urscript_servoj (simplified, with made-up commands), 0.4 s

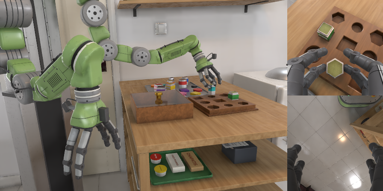R joints 10 -22 70 69 110 160 9, 451 -266 927, 0 0 -100, -1 100 0, 126, tips 18 -74 147, 18 74 147, -18 74 147, -18 -74 147. L joints 49 15 48 42 67 -109 63, 555 543 945, 55 -17 -82, -30 -95 0, 29, tips 18 23 147, 18 -22 147, -18 -24 147, -18 24 147. Torso joints 728. Base. Camera 830 -648 1226, -49 83 -27, 87 50 -4
right: servoj([0.1830, -0.3801, 1.2251, 1.1968, 1.9130, 2.7852, 0.1519])
right: rq_move(0)
right: set_thumb([0.018, -0.074, 0.147])
right: set_index([0.018, 0.074, 0.147])
right: set_middle([-0.018, 0.074, 0.147])
right: set_ring([-0.018, -0.074, 0.147])
left: servoj([0.8569, 0.2565, 0.8438, 0.7375, 1.1674, -1.9039, 1.0947])
left: rq_move(196)
left: set_thumb([0.018, 0.023, 0.147])
left: set_index([0.018, -0.022, 0.147])
left: set_middle([-0.018, -0.024, 0.147])
left: set_ring([-0.018, 0.024, 0.147])
set_torso([0.728])
set_base([0.000, 0.000, 0.0000])

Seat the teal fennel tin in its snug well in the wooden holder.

left: servoj([0.8573, 0.2552, 0.8002, 0.7359, 1.1381, -1.8444, 1.0488])
left: rq_move(195)
left: set_index([0.018, -0.023, 0.147])
left: set_middle([-0.018, -0.016, 0.145])
left: set_ring([-0.018, 0.017, 0.145])
set_base([0.000, 0.000, 0.0001])
